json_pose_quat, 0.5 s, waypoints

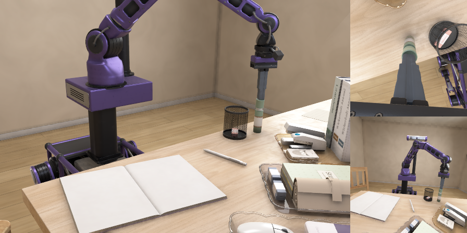R 481 353 885, 1 2 -100, -45 -89 -2, 0. Camera 1202 -590 1193, -74 59 -32, 61 79 2
{"arm": {"position": [0.481, 0.353, 0.885], "rotation": [0.009, -0.973, 0.231, -0.001], "gripper": 0.000}}

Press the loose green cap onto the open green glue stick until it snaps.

{"arm": {"position": [0.478, 0.349, 0.858], "rotation": [0.037, -0.973, 0.229, -0.009]}}
